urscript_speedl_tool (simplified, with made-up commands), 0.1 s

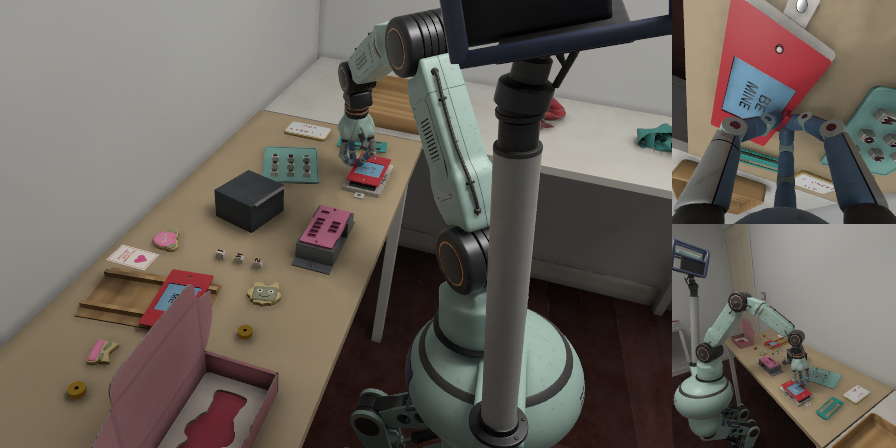R 100 699 1274, 8 98 16, -95 2 31, 2, tips 0 -10 146, 5 7 143, -6 7 143. Base. Camera 1595, 4 58 81, 100 -7 0

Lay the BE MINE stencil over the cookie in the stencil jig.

speedl(in_tool([0.003, 0.001, 0.015, 0.00, 0.00, 0.00]), a=5)
rq_move(217)
set_thumb([0.000, 0.000, 0.000])
set_index([0.000, 0.000, 0.000])
set_middle([0.000, 0.000, 0.000])
set_base([0.000, 0.000, 0.00])
